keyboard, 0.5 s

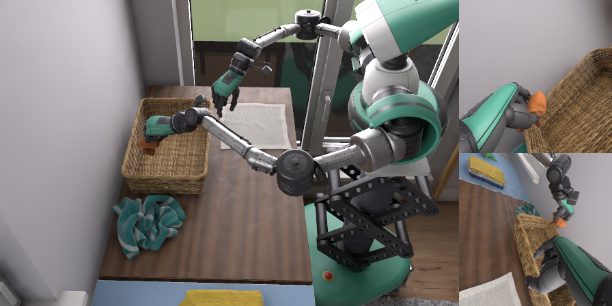R -11 969 1128, -6 100 -6, -70 -9 -70, 25, tips 15 19 124, 15 75 126, 6 43 74, -10 40 66, -21 39 60. L -239 965 978, -30 95 7, 91 31 -27, 0, tips 12 -44 124, 16 -67 125, 7 -45 62, -10 -43 56, -22 -42 51. Base. Camera 1141, 0 72 69, 100 0 0

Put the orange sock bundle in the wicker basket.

R> a1 s2 L> a1 f1 s2 B 1 0 -0.1
